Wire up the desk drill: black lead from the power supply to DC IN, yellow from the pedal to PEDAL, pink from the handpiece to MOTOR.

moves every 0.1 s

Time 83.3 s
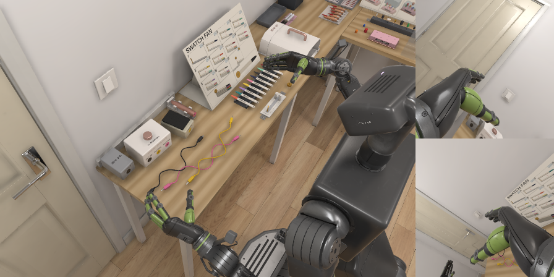C553 R563686458423497436436495577096t515488623i521606624m504606625r487607622l472604602e658743436 L477708357471494596588538529096t515512623i521394624m504394625r487393622l472396602e569750279

R499499500 L499500500
Rm500498500
Ri498500500m500481499r500489501l500498501
Ri496500500m500456485r500458494l502476507
Ri495500500m502445462r502437467l506446496
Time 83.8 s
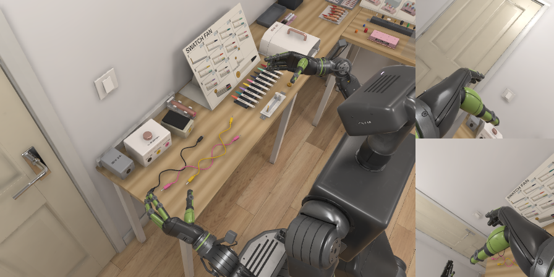C553 R563686458423497436436495577086t515488623i518605624m504573618r487577620l473589608e658743436 L477708357471494596588538529096t515512623i521394624m504394625r487393622l472396602e569750279

Rm502459456r503449447l507439468
Ri498500500m502482469r502476456l505461455
Rl501489465
Rm500499493r500500496l500501484
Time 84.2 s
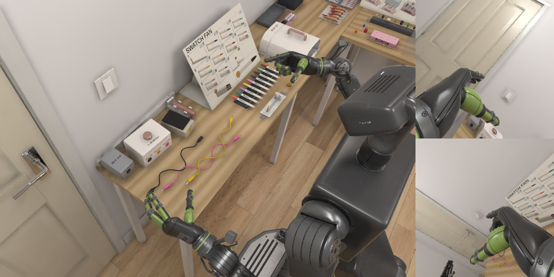C553 R563686458423497436436495577072t515488623i516605624m506544579r490539570l478539564e658743436 L477708357471494596588538529096t515512623i521394624m504394625r487393622l472396602e569750279

Rr500500498l500501494
Rr500501496l501500497
R499498499498499501500
R498494498495498502500r500500498
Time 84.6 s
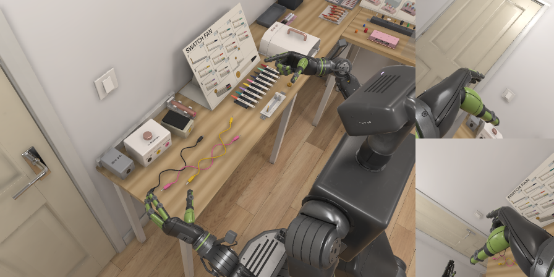C553 R563685458424495435436496576072t515488623i516605624m506543575r490540567l479539560e658743436 L477708357471494596588538529096t515512623i521394624m504394625r487393622l472396602e569750279

R497490497491497504500r500500499e500499502
R497486496488496505500e500498503
R497483496484495506500e499499503
R497480496480494507500e497500504
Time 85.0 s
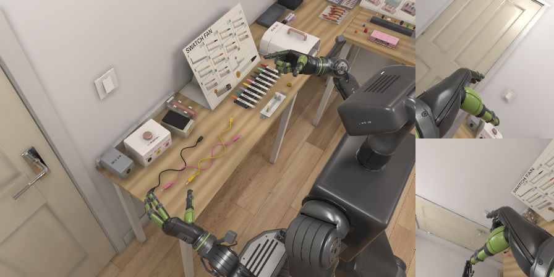C553 R562678456429475434431505572072t515488623i516605624m506543575r490540566l479539560e657742437 L477708357471494596588538529096t515512623i521394624m504394625r487393622l472396602e569750279

R498478496476492508500e497499504
R498475498473490509500e496499505
R498474500470488509500e495498506
R499474503466486508500e495498507
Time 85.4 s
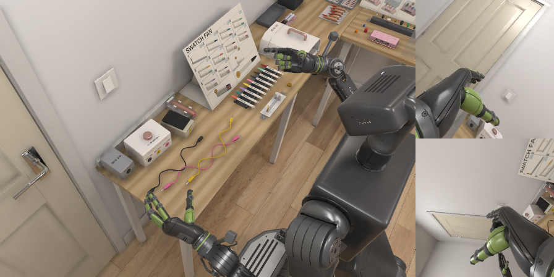C553 R562666456445440442419522553072t515488623i515605624m506543575r490540566l479539560e656742439 L477708357471494596588538529096t515512623i521394624m504394625r487393622l472396602e569750279

R499475505463484508500e495498507
R499477508460481508500e495498508
R498479512457479508500e495497508
R495483516454478507500e494497508
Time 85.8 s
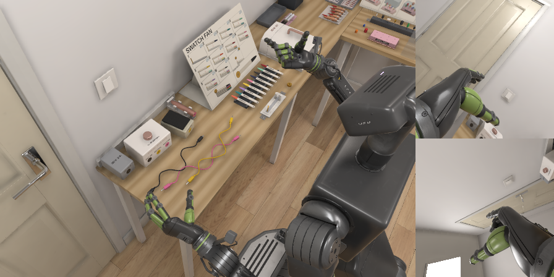C553 R562656462467408478406532509072t515488623i515605624m506543575r490540566l479539560e654740443 L477708357471494596588538529096t515512623i521394624m504394625r487393622l472396602e569750279

R492489519452476505500
R490494521451474505500
R487501522449473505500
R482508521447472504500
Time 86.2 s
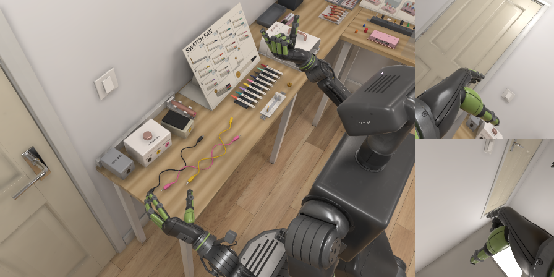C553 R559654472473409530409514460072t515488623i515605624m506543575r490540566l479539560e651739447 L477708357471494596588538529096t515512623i521394624m504394625r487393622l472396602e569750279

R478515519446471503500
R476521516445472502500
R473527512444473501500e496493510
R472532506444474501500e496493510
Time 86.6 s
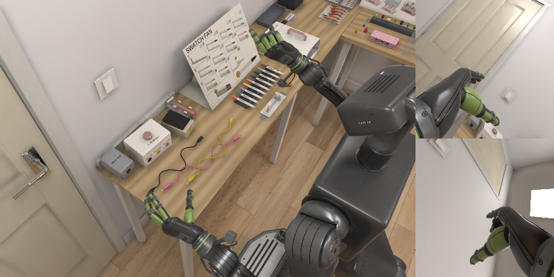C553 R546667482449461577437457436072t515488623i515605624m506543575r490540566l479539560e649737451 L477708357471494596588538529096t515512623i521394624m504394625r487393622l472396602e569750279

R472537501443476501500e496493509
R473540496443479499500e496493509
R476541491444482498500e497492509
R479543487446485496500e498492510
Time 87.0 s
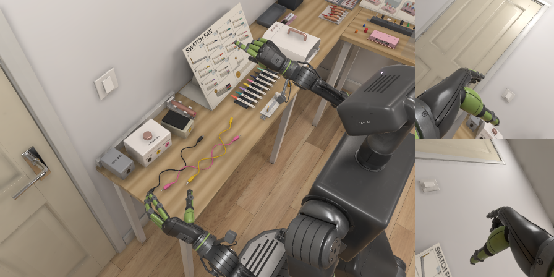C553 R534687479427525563451416475072t515488623i515605624m506543575r490540566l479539560e647734454 L477708357471494596588538529096t515512623i521394624m504394625r487393622l472396602e569750279

R483542485448488495500e499491510
R488540484450492494500e499490510
R493538484454497493500e500489510
R497536485457500492500e501488510
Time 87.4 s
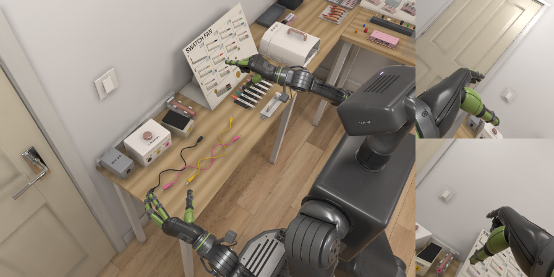C553 R529706471426563523444423531072t515488623i515606624m506543575r490540566l479539560e646730458 L477708357471494596588538529096t515512623i521394624m504394625r487393622l472396602e569750279

R501533486460503491500e502487510
R505530489465505491500e503487509
R508527492469508491500e503487509
R510525495473509490500e503487509
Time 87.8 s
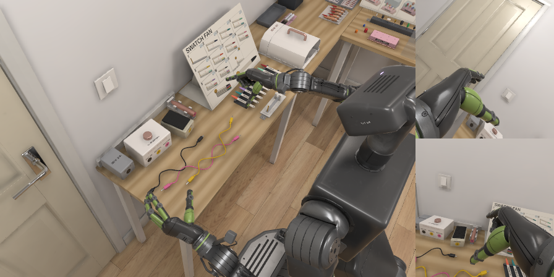C553 R532720465436576492441457568072t515488623i515606624m506543575r490540566l479539560e648725462 L477708357471494596588538529096t515512623i521394624m504394625r487393622l472396602e569750279

R510521497477510491500e503487508
R511518499480510492500e503488506
R511515500483510492500e503489506
R511513500486509493500e502491505
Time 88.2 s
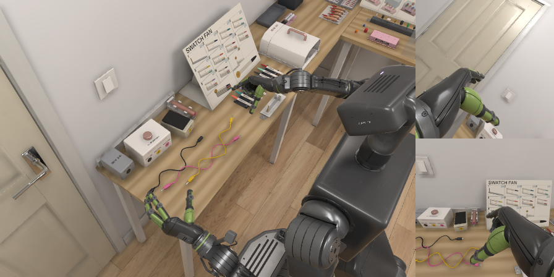C553 R537728465443579479449486585072t515488623i515606624m506543575r490540566l479539560e649720465 L477708357471494596588538529096t515512623i521394624m504394625r487393622l472396602e569750279

R509510500489508494500e502493504
R508508500492507495500e502494503
R506505500495505497500e502495502 L500499499
R503503500497503498500e501498501
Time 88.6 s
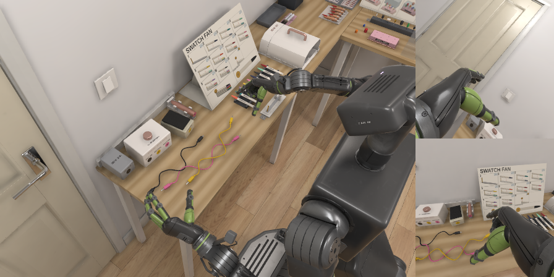C553 R541732465445580475457499590072t515488623i515606624m506543575r490540566l479539560e650717466 L477708357471494596588538529096t515512623i521394624m504394625r487393622l472396602e569750279

R501501500498501499500
hold
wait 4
R499499499
hold
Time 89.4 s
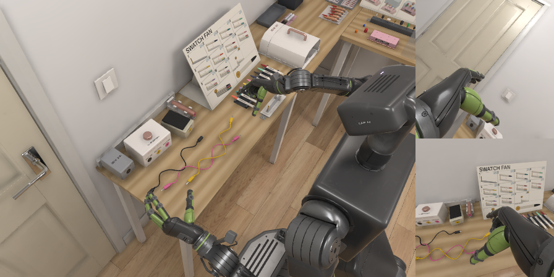C553 R541732465445580474457500590072t515488623i515606624m506543575r490540566l479539560e650717466 L477708357471494596588538529096t515512623i521394624m504394625r487393622l472396602e569750279

R500499499
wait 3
Li499500500m500508500r500503501
Li497500500m500530494r500525500l501510505
Li495500500m501553474r501555484l504540505
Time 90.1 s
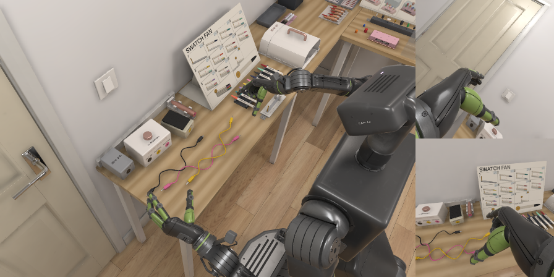C553 R541732464445580474457500590072t515488623i515606624m506543575r490540566l479539560e650717466 L477708357471494596588538529092t515512623i519394624m504415622r487409623l472402605e569750279

Li495500500m502551453r502559458l507562483
Lm502530457r502538446l506552457
Lr502513462l503524456
Ll500503473
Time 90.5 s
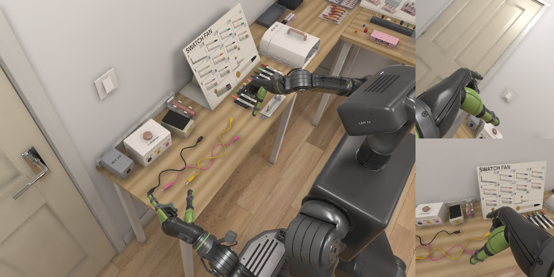C553 R541732464445580474457500590072t515488623i515606624m506543575r490540566l479539560e650717466 L477708357471494596588538529072t515512623i515395624m506456576r490460568l479462566e569750279

Lr500500496l500500493
Lm500500499l501500498
Ll501500498
L500499501l501500498
L500499508499503499500l500500499
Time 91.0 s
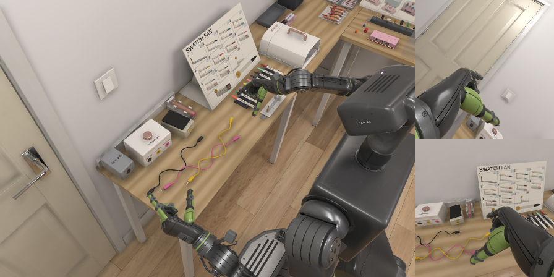C553 R541732464445580474457500590072t515488623i515606624m506543575r490540566l479539560e650717466 L477708357472494596588538529072t515512623i515395624m506456574r490460566l479462560e569750279

L501499519498508497500l500499499
L503500531496513495500
L506501541493517494500e457499495
L510504546488519493500e446495493
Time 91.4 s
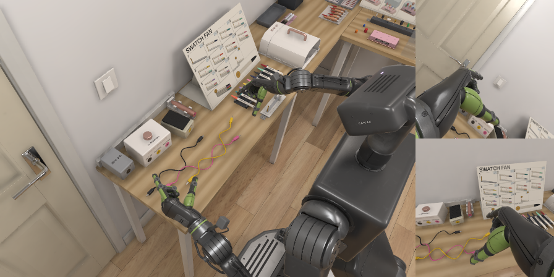C553 R541732465445580474457500590072t515488623i515606624m506543575r490540566l479539560e650717466 L480708373492503600594533506072t515512623i515395624m506456574r490460566l479461559e557751279

L512509546483519492500e439490493
L512514540479517492500e436483494
L510520531475514492500e435474493
L504525518471509493500e438467492
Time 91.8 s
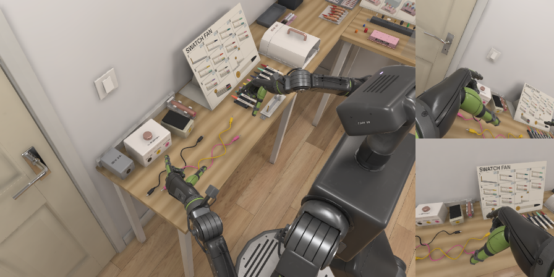C553 R541732465445580474457500590072t515488623i515606624m506543575r490540566l479539560e650717466 L486717389517535592595518476072t515512623i515395624m506456574r490460566l479461559e531744277

L496527504469503495500e444462491
L488525491470498497500e452460491
L483522481473494498500e462460490
L481517476477491499500e471464491
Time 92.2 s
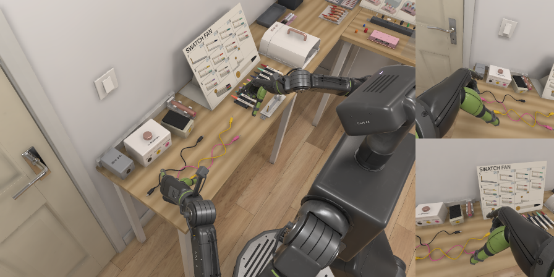C553 R541732465446580474457500590072t515488623i515606624m506543575r490540566l479539560e650717466 L480729383516569571597503476072t515512623i515395624m506456574r490460566l479461559e510728273

L482510476481491500500e479470493
L486505480486493501500e486478495
L492502487492496501500e493487497
L497501495
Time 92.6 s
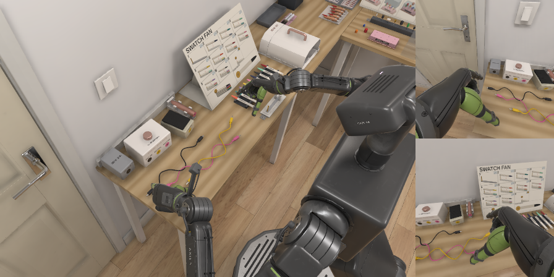C553 R541732465446580474457500590072t515488623i515606624m506543575r490540566l479539560e650717466 L474732376509580559599500485072t515512623i515395624m506456574r490460566l479461559e504718271

hold
L501499500
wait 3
L501498499
L502498499
hold
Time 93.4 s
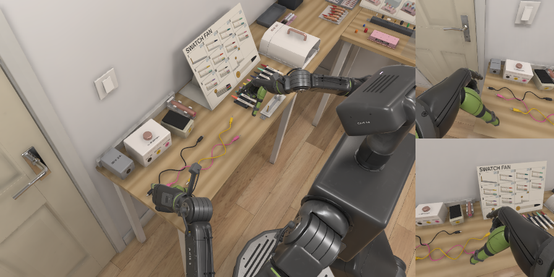C553 R541732465446580474457500590072t515488623i515606624m506543575r490540566l479539560e650717466 L474732376509580559599500484072t515512623i515395624m506456574r490460566l479461559e504718270

hold
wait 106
B500501500
B502507500
B504516500
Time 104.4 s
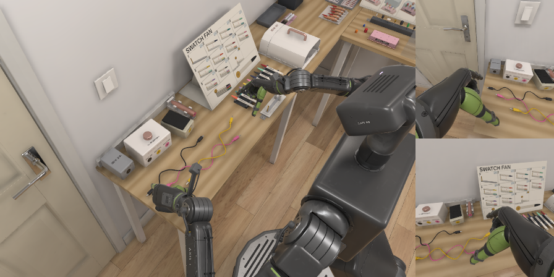C553 R540732464445580474457500590072t515488623i515606624m506543575r490540566l479539560e649717465 L474732376509580559599500484072t515512623i515395624m506456574r490460566l479461559e503718270

B506526501
B509535501
B511544501
B513551501
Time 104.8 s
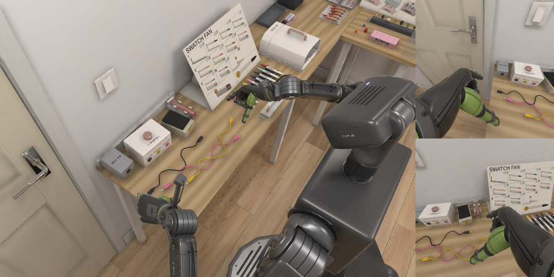C553 R528732454445580474457500590072t515488623i515606624m506543575r490540566l479539560e637718456 L462732366509580559599500485072t515512623i515395624m506456574r490460566l479461559e492718260

B514557501
B515561501
B515563501
B516564502
